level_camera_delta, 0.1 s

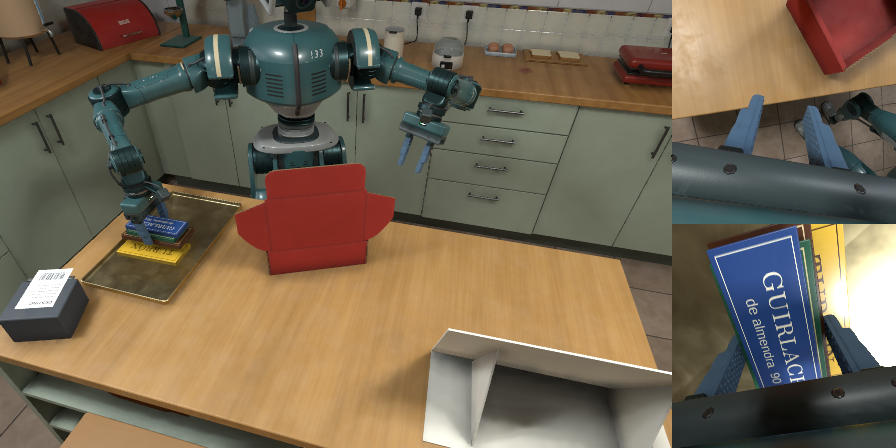R -469 726 873, 8 100 -1, -25 1 -97, 75. L 192 575 956, -30 92 -27, -81 -10 58, 40. Base. Camera 778, 0 63 78, 100 0 0

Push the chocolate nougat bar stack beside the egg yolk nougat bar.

R494510475499500500492 L500500501 B500500500
